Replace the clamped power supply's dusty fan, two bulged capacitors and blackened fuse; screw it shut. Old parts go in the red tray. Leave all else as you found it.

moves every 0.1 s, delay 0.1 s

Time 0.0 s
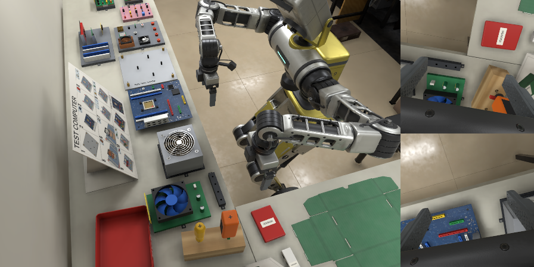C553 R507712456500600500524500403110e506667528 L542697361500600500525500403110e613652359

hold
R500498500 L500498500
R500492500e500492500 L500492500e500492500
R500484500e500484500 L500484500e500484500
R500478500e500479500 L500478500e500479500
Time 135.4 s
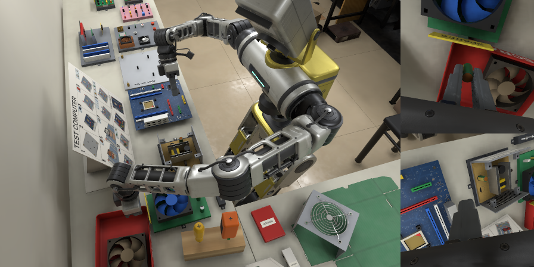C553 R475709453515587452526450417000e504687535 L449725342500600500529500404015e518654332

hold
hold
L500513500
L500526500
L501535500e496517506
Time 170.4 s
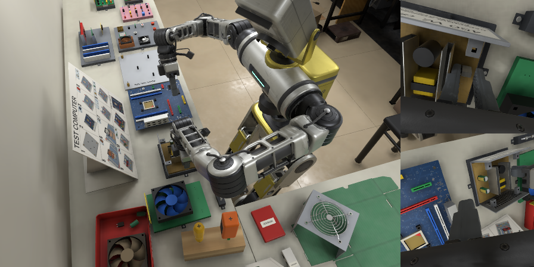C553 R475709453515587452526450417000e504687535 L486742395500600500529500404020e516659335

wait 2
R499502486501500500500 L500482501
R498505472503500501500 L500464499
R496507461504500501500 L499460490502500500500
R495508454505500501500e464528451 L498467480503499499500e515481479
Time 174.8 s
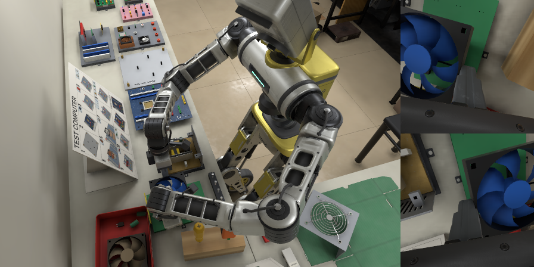C553 R469726374506598479529479407000e475693454 L480726341508597525532521408000e543656309

R506490541e489497543 L504490548
R507497546e491495550 L505497553
R508498547e495496551 L506498554
R508498547 L506498554
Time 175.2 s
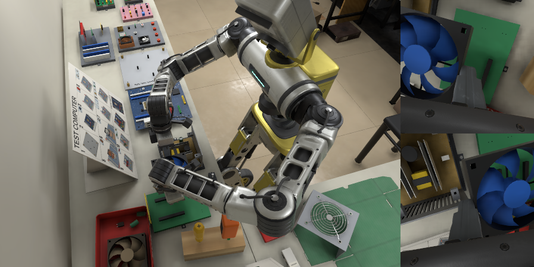C553 R471720391506598479529478407000e471691470 L481720358508597525532521408000e539652311

R508499547 L505498554
R507499547 L505498553
R507500544 L505499551
R506505534 L504505541e483500517
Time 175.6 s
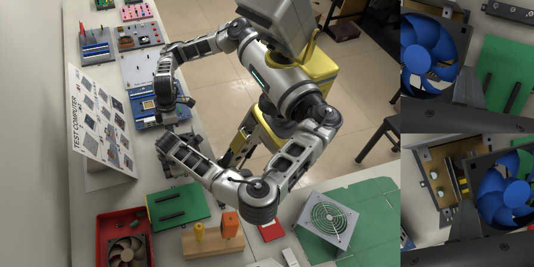C553 R473719412506598479528478407000e472690492 L483719379508597524532521408000e530652318

R505510522 L502511528
R503514509 L501514516
R502515501 L500515508
R501515497 L499514504
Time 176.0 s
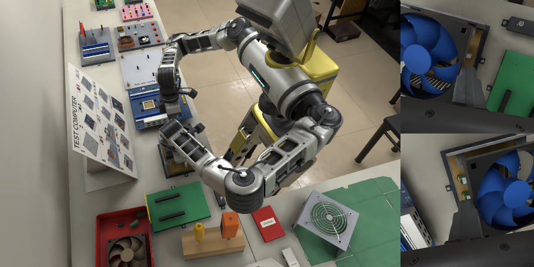C553 R474724424506598479529478407000e476690504 L484724391509597525532521407000e524653324

R501513497 L499512504
R501508497 L500507504
hold
R502499497
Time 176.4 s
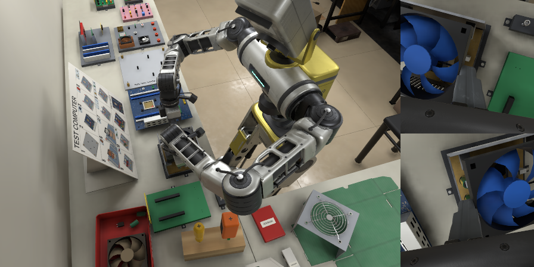C553 R474729424506598479529478407000e478691505 L485729391509596525532521408000e524656324

hold
R502499497 L499500504
R501502497 L499502503
R501505497 L499504503
R501505497 L499505503
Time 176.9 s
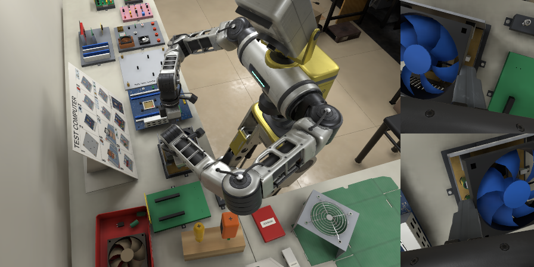C553 R475729424506598479529479407000e478692505 L484729391509596525532521408000e524656324

R501503497 L500504504
R501502497 L500502504
L500500503
R501500500 L500500501
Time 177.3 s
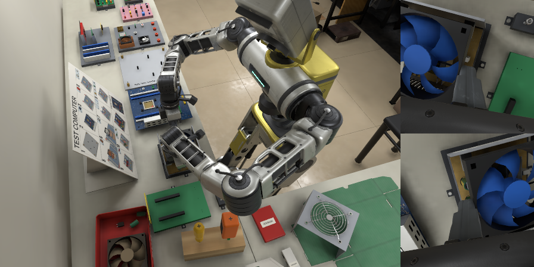C553 R474731424506598479529478407000e478692505 L484731391508597525532521408000e524657324

R500500503 L501500498
R499499506 L502499495
R498499506 L502499493
R499499504
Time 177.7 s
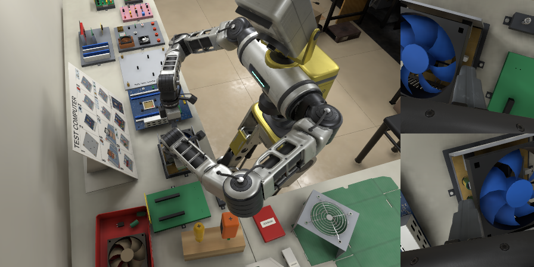C553 R474731425506597478529477407000e479691507 L485731390508596526532522408000e525658323

hold
hold
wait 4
R500500499
hold
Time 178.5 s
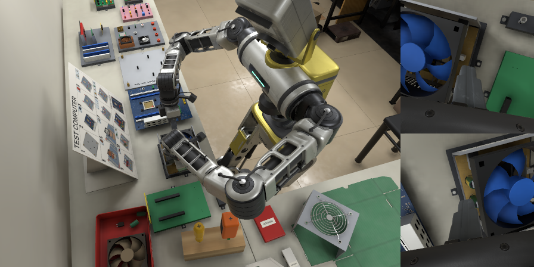C553 R474731426507597478529477407000e479691508 L485731389508596526532522408000e526658322

hold
L501500500
R500498500 L501498499
R500487500 L502488493
R500476500e496496499 L503476488e509485490
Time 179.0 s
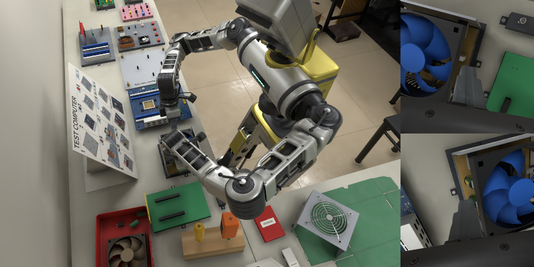C553 R474731426507597478529477407000e479691508 L485731389508596526532522408000e526657322

R500474500e494494496 L504472486e511482489
R500480500 L504475488
R500489500 L502485493
hold
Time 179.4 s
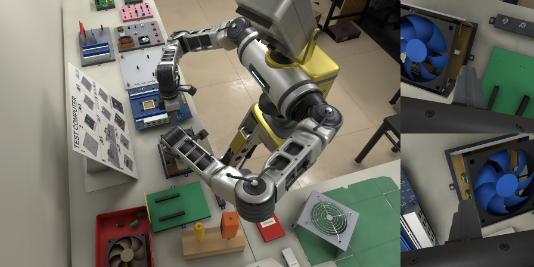C553 R474721426506597478529477407000e477688507 L487720384508596526532522408000e530651318

hold
L500501500
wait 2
B500500504
B500500517
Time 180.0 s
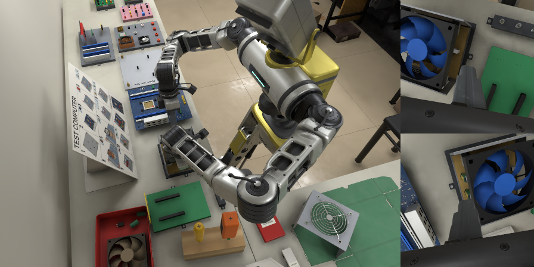C553 R474720426506597478529477407000e477688506 L487719383508596526532522408000e531651317

B500500534
R500500499 L501500498 B500500549
B500500559
B500500565
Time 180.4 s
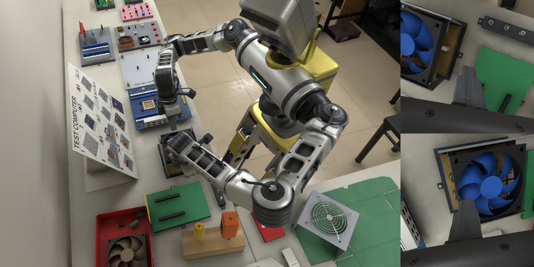C553 R475720417509597479537477410000e470688498 L492719376506596527540522411000e541651314

B500500565
B500500559
B500500547
B500500532
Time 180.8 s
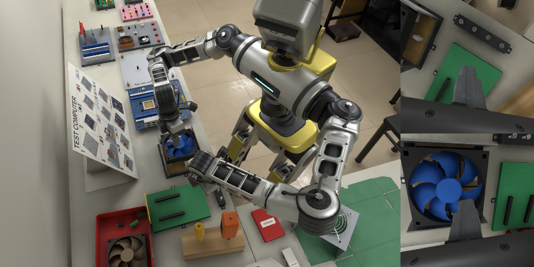C553 R478720401512597481552477417000e459688477 L502719363501596527554522419000e564651311

L499500501 B500500515
hold
hold
hold
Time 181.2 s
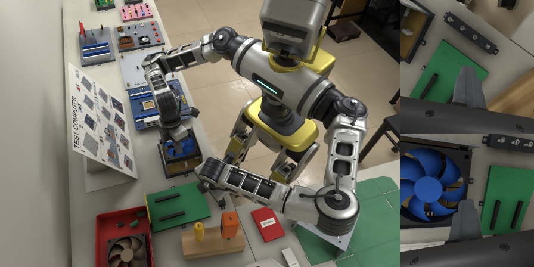C553 R481720394513597482558477422000e456688470 L508719358499596527561522424000e571651311

hold
R514499493498499498500 L507487498500499501500
R529498486497497497500 L516473495500497501500
R541496481496496496500 L526464491500496502500
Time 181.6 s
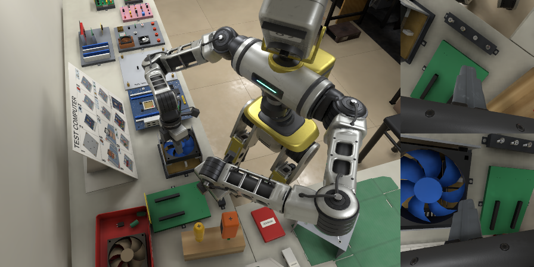C553 R483720393515597481558476422000e456689470 L508717358498596527561522424000e572650310

R547495478495495495500 L532464489500496502500
R550496476494495494500 L540471487500496502500
R550496476494495494500 L547481485500496502500e559492495
R550495476495495494500 L550488484500495502500e564499499
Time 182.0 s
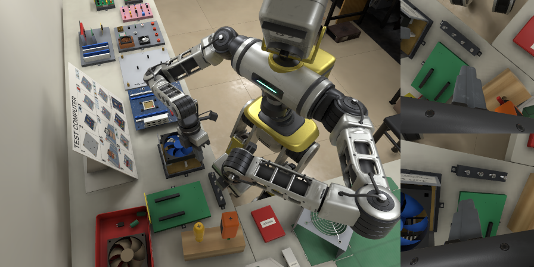C553 R502718384523594475561466429000e459694457 L522703353494596526565524428000e590644307

R550495476495495494500 L551493484500495502500e567507504
R549496476494495494500 L551497483499496502500
R549497477494495494500 L551500483499496502500
R549497477494495494500e524513469 L552502483500496502500
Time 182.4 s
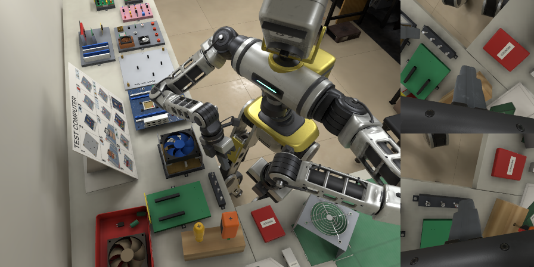C553 R524717374533589470563455437000e466700441 L544699346488596525569526433000e619646309

R550498477494495494500 L552504483500496501500
R550500477494495494500 L552506483500496501500
R549502477494495494500 L551508483500496502500
R549505477494495494500 L551511483499496502500e549527556
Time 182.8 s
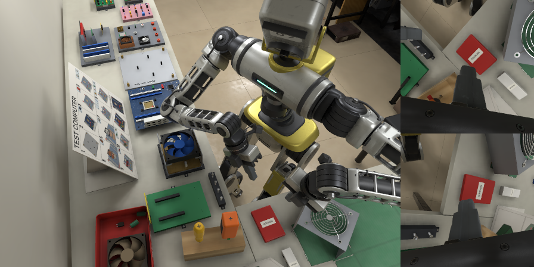C553 R543716365542584466563446444000e477704428 L564700341484596524572528436000e647656324

R549507478494495494500e531511482 L551513483499496501500e540525558
R548511478494495494500e532512485 L550515483500496501500e531521558
R546513479495496494500e530510487 L550518483500496501500e524516556
R538512482495496495500e525506490 L549520483500496502500e517512552
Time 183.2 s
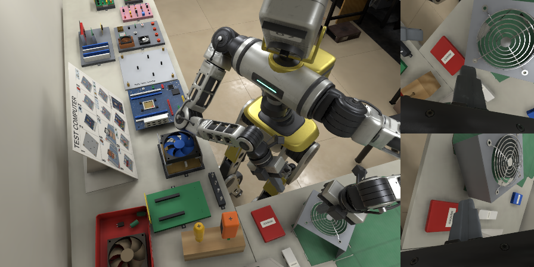C553 R565718356552577463562436454000e490708419 L585704334479595522575531441000e665667349

R529509486496497496500e519504494 L548521484500496502500e512509547
R515505492e511503497 L548522484499496501500e507506540
L546522485499496501500e506496531
L536521488500497501500e505490520
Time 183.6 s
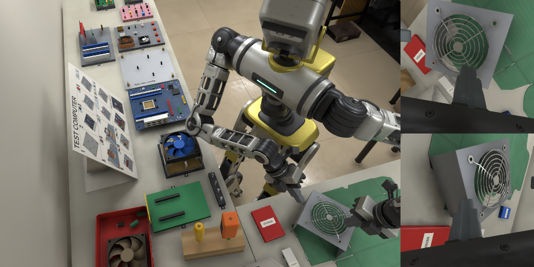C553 R580723349559571462560430461000e499710416 L609714326473594520577533446000e670671370

R499500500 L524520492500498501500e502493510
L511512496499499500500
L503504499
hold
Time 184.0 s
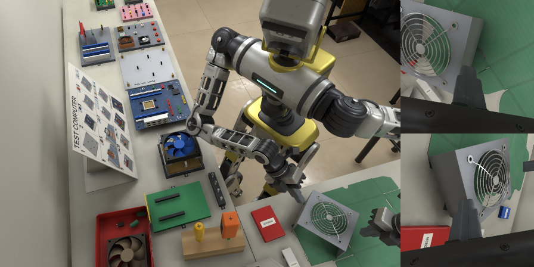C553 R580723349559571461559430461000e499710416 L620722323471594519578535449000e671668376

hold
hold
Re489490494
Re479479488
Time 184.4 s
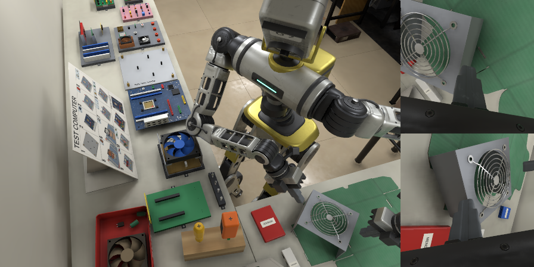C553 R580723349559571461559430461000e499710416 L620722323471594519579534449000e672668376

R500500500e477473486
Re479471486
Re481470486
Re484469487
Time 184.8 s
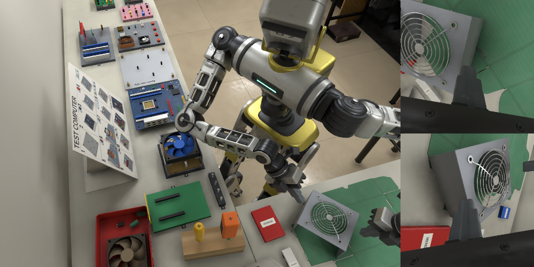C553 R580723349559571461560430461000e490699410 L620722323471594519579534449000e672668376

Re487467487
Re489466487
Re492467488
Re495478493
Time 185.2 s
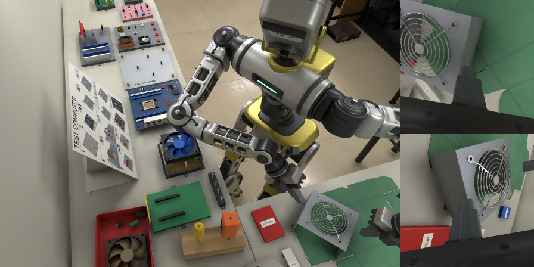C553 R580723349559571461559430461000e485685404 L620722323471594519579534449000e672669376

hold
hold
hold
R503512499 L499513500
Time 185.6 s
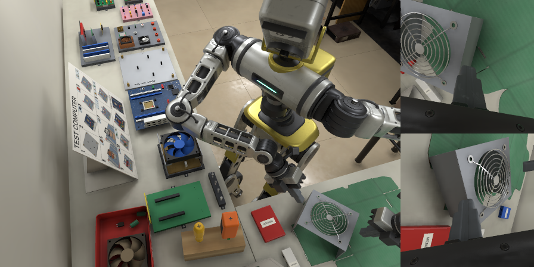C553 R580723349559571461559430461000e484680403 L620722323471594519579534449000e672669376

R505523499 L497525501
R506526498 L496528502
R504522498 L496524503
R503513498 L496514503e501494497
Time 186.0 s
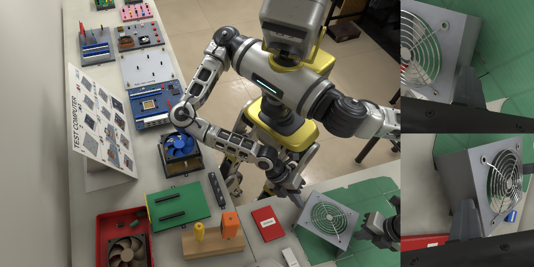C553 R582732348559571461559430461000e486684403 L619732324471594519579534449000e671669375

R503505498 L496505502e501490495
R504500497 L497500502
R504500498 L497500503
R503500498
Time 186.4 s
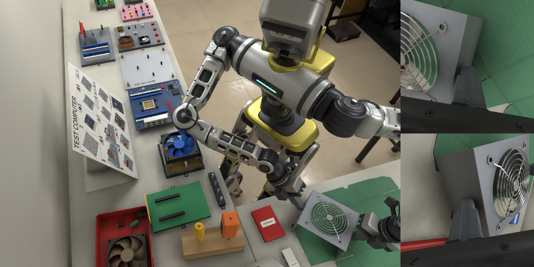C553 R583734347559571462560430461000e488686403 L618734324472594518579533448000e672667373

hold
hold
R503494498 L497494503
R503487498 L497487503
R503479499 L497480502
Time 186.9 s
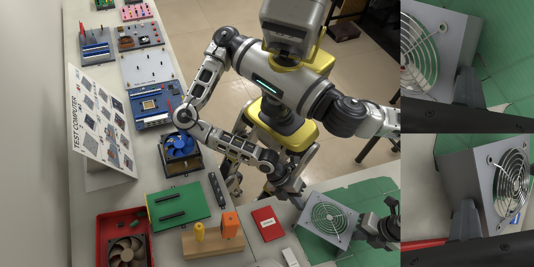C553 R583734347558572462560430461000e488685402 L618733324472594518579533448000e672666374

R503473499 L497475503
R503465499 L496467503e501497504
R501459500499500498500 L494460503e500499501
R493459503499501498500 L486461504501502501500
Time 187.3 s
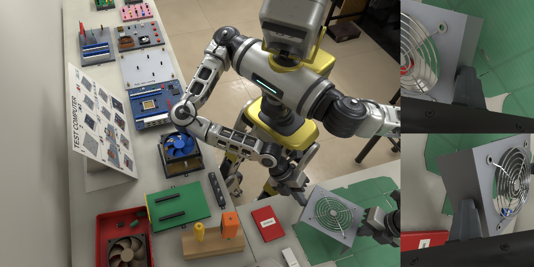C553 R583723347558572462560430461000e487680401 L618723324472594518579533449000e672664375

R484464506499502499500 L475466507501503501500
R475473510499504499500 L465474509501505501500
R469482512499505499500 L459482511501506502500
R465489513500505499500 L455489512501506502500e491499464
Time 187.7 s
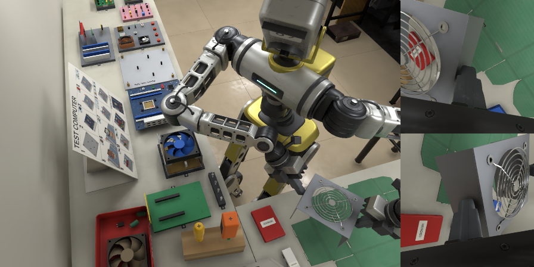C553 R576709350557571459558430459000e479673403 L609709326473595519577532445000e672662369

R463492513500505499500 L453493512501506501500e488501459
R463494514499506499500 L452495512501506501500
R463495514499506499500 L452495512501506502500
R463496515500506499500 L453496514502506502500
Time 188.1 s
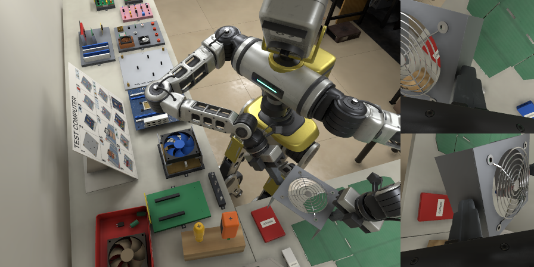C553 R559705356553571455555430454000e466670415 L591705329475595521573532439000e667661352

R463495515499506499500 L453496514501506502500
R464496516499505499500 L453496515501506501500
R464496517499505499500 L453496516501506501500
R464496517499506499500 L454497517501506502500
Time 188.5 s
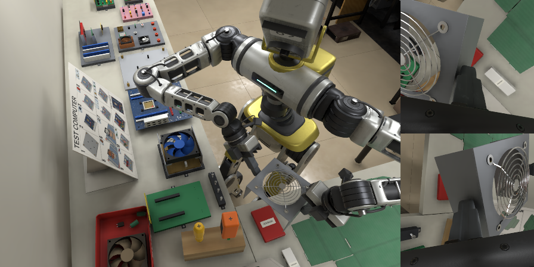C553 R542704363550571450550430450000e456669432 L571704334477594523567533433000e655657332

R465496518499506500500 L454497518501507502500
R466497519500506500500 L454497519501507501500
R465497519500506499500 L455497520501506501500
R466497520499506499500 L455497520501506502500
